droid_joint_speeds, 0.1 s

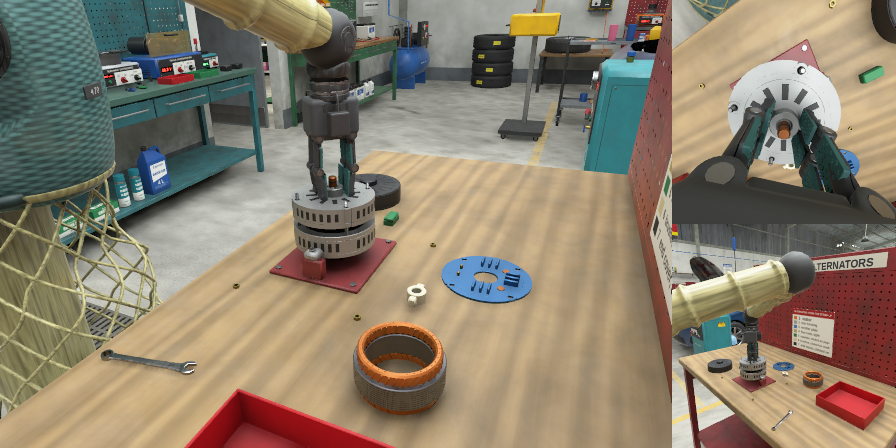R joints 116 43 54 108 -77 -68 -58, 718 -204 146, 0 -1 -100, 91 41 -1, 34. Torso joints 699. Camera 802 -954 424, -10 90 -42, 100 9 -4

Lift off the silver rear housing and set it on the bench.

[0.03, 0.01, 0.00, 0.01, 0.02, -0.02, -0.01, 0.84, 0.001]
